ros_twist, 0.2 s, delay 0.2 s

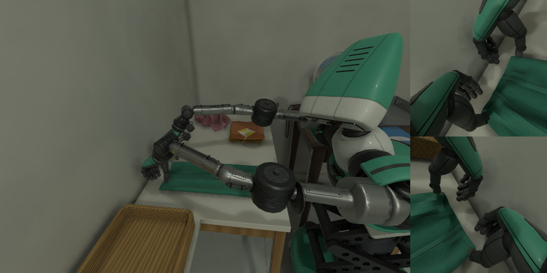R 805 -47 46, 0 0 -100, 85 52 0, 37, tips 15 21 124, 21 73 126, 4 73 125, -12 74 122, -27 76 110. L 802 76 45, 0 0 -100, -87 49 0, 36, tips 15 -21 124, 21 -72 125, 4 -72 125, -12 -73 121, -28 -75 109. Base. Camera 469 642 553, 21 -85 -48, -98 -20 -9

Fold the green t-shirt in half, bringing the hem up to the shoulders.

right_twist: {linear: {x: 0.002, y: -0.001, z: -0.065}, angular: {x: -0.02, y: 0.01, z: 0.00}}
right_gripper: {position: 0.038}
right_thumb: {thumb_x: 0.000, thumb_y: 0.000, thumb_z: 0.000}
right_index: {index_x: 0.000, index_y: 0.000, index_z: 0.000}
right_middle: {middle_x: 0.000, middle_y: 0.000, middle_z: 0.000}
right_ring: {ring_x: 0.000, ring_y: 0.000, ring_z: 0.000}
right_little: {little_x: 0.000, little_y: 0.000, little_z: 0.000}
left_twist: {linear: {x: 0.002, y: -0.006, z: -0.065}, angular: {x: 0.02, y: 0.02, z: 0.01}}
left_gripper: {position: 0.037}
left_thumb: {thumb_x: 0.000, thumb_y: 0.000, thumb_z: 0.000}
left_index: {index_x: 0.000, index_y: 0.000, index_z: 0.000}
left_middle: {middle_x: 0.000, middle_y: 0.000, middle_z: 0.000}
left_ring: {ring_x: 0.000, ring_y: 0.000, ring_z: 0.000}
left_little: {little_x: 0.000, little_y: 0.000, little_z: 0.000}
cmd_vel: {linear: {x: 0.000, y: 0.000}, angular: {z: 0.00}}
